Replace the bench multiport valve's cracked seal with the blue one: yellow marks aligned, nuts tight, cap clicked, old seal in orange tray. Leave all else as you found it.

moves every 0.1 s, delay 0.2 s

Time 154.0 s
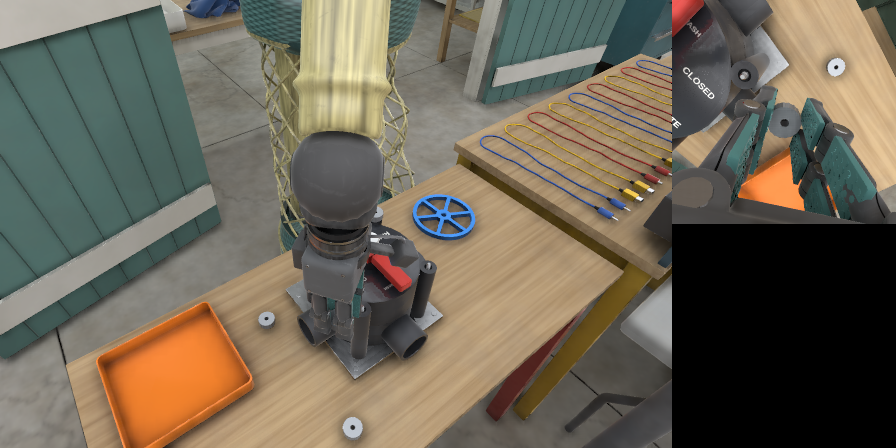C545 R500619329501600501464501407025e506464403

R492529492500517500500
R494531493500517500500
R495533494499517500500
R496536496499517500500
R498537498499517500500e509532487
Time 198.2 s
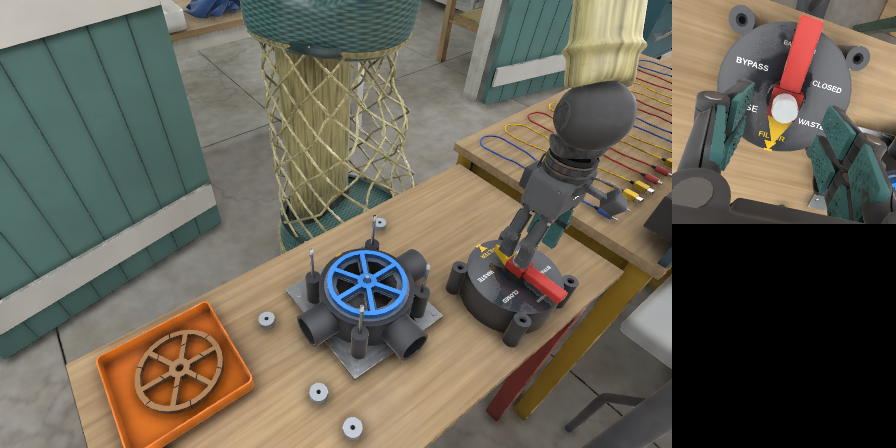C545 R579626369499600500418500442062e573469437

hold
R500507500
R500514499
R500520499
R500521499
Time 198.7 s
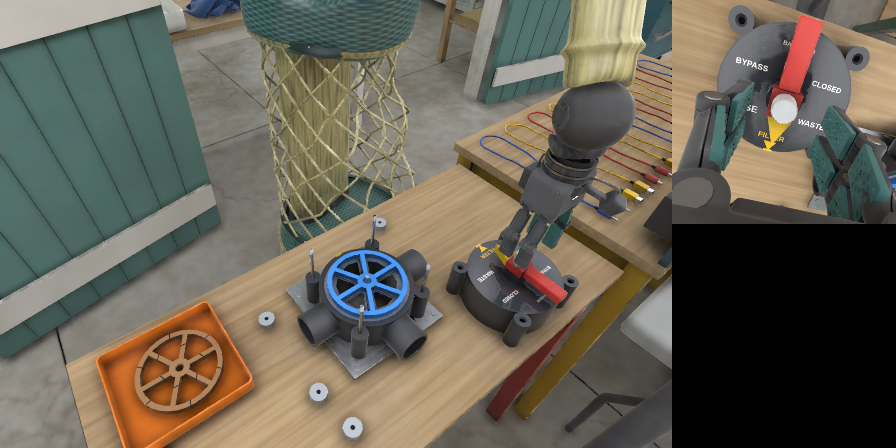C545 R579627369500600500418500442062e572469436

R500520500
R500517500
R500516501
R500513501
R500508501
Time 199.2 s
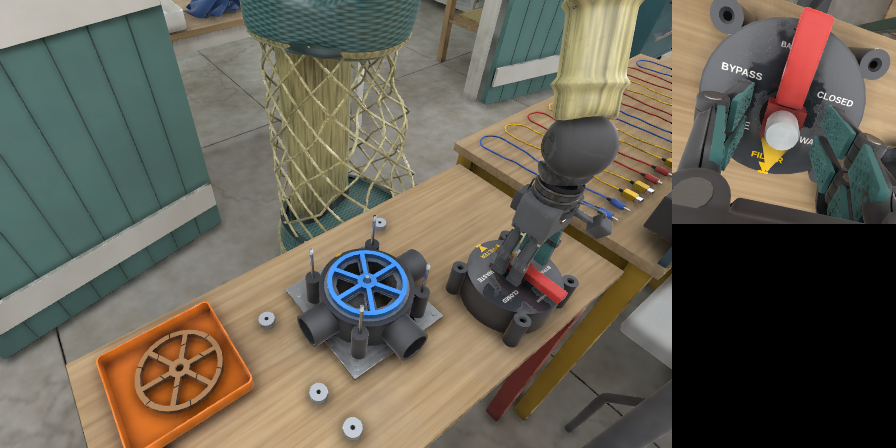C545 R579637368500600500418500442062e573477430

hold
hold
R500499500500500500466
hold
hold
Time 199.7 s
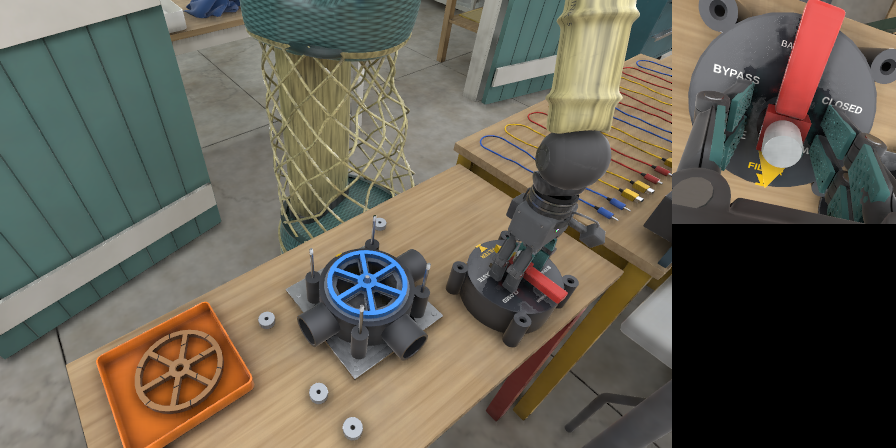C545 R579641368500600500418500442062e573479428

hold
hold
hold
hold
hold
